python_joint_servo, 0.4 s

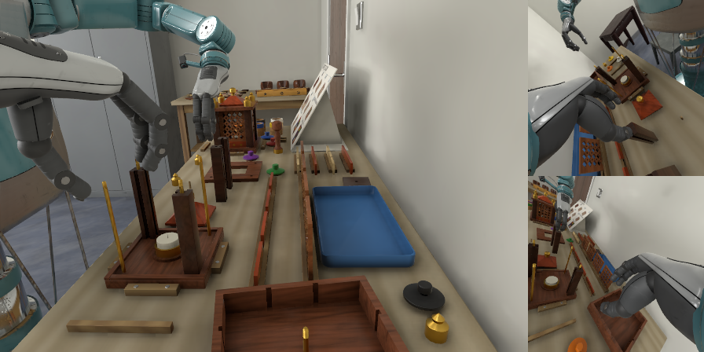R joints 63 78 -64 125 94 -36 2, 423 -206 1058, 2 36 -93, 74 62 26, 47, tips 15 16 124, 24 78 126, 6 78 126. L joints 104 65 -114 109 123 -51 -63, 404 237 993, -1 -1 -100, -2 100 -1, 51, tips 15 -14 124, 23 -79 125, 6 -80 125. Torso joints 355. Base. Camera 590 -494 1153, -9 94 -34, 100 8 -5
right.servo_j([1.094, 1.355, -1.110, 2.173, 1.649, -0.637, 0.032])
right.gripper.move(0.047)
right.move_thumb(0.015, 0.016, 0.124)
right.move_index(0.024, 0.078, 0.126)
right.move_middle(0.006, 0.078, 0.126)
left.servo_j([1.820, 1.143, -1.996, 1.899, 2.146, -0.892, -1.094])
left.gripper.move(0.051)
left.move_thumb(0.015, -0.014, 0.124)
left.move_index(0.023, -0.079, 0.125)
left.move_middle(0.006, -0.080, 0.125)
torso.move(0.355)
base.move(0.000, 0.000, 0.000)

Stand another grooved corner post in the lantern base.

right.servo_j([1.094, 1.354, -1.110, 2.173, 1.649, -0.637, 0.032])
right.move_index(0.024, 0.079, 0.126)
left.servo_j([1.799, 1.149, -1.980, 1.839, 2.167, -0.927, -1.157])
left.move_index(0.023, -0.080, 0.125)
left.move_middle(0.006, -0.079, 0.125)
